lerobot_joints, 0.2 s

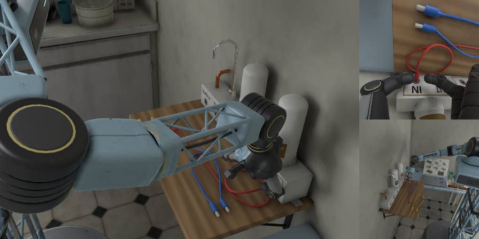R joints 76 106 71 101 74 -59 102, 678 -214 940, 21 18 -96, -31 94 11, 21, tips 0 -23 158, 30 124 158, 0 21 160, -30 125 157. Torso joints 848. Camera 330 -821 1649, 16 78 -60, 98 -20 0
{"j1.pos": 75.7, "j2.pos": 105.8, "j3.pos": 71.1, "j4.pos": 100.7, "j5.pos": 73.9, "j6.pos": -59.2, "j7.pos": 101.6, "grip.pos": 14, "thumb_x.pos": 0.0, "thumb_y.pos": -23.1, "thumb_z.pos": 157.6, "index_x.pos": 30.3, "index_y.pos": 123.5, "index_z.pos": 158.1, "middle_x.pos": 0.0, "middle_y.pos": 21.2, "middle_z.pos": 159.8, "ring_x.pos": -30.3, "ring_y.pos": 124.6, "ring_z.pos": 156.8, "t1.pos": 847.9}

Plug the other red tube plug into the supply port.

{"j1.pos": 78.4, "j2.pos": 104.8, "j3.pos": 70.2, "j4.pos": 108.1, "j5.pos": 68.5, "j6.pos": -56.9, "j7.pos": 100.8, "grip.pos": 13, "thumb_x.pos": 0.0, "thumb_y.pos": -23.2, "thumb_z.pos": 157.8, "index_x.pos": 30.3, "index_y.pos": 124.5, "index_z.pos": 157.4, "middle_x.pos": 0.0, "middle_y.pos": 21.0, "middle_z.pos": 160.0, "ring_x.pos": -30.3, "ring_y.pos": 124.2, "ring_z.pos": 157.1, "t1.pos": 848.6}
